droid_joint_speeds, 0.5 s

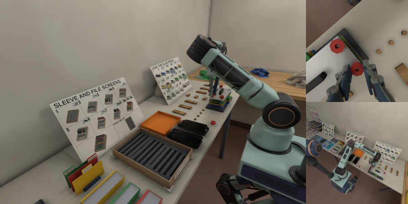R joints -11 56 -88 104 57 80 113, 361 -328 935, 0 0 -100, 39 92 0, 25. Torso joints 280. Base. Camera 81 680 1360, 55 -71 -44, -80 -59 -5

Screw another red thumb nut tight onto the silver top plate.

[0.00, 0.00, 0.00, 0.00, 0.00, 0.00, -0.01, 0.72, 0.000, 0.000, 0.000, 0.000]
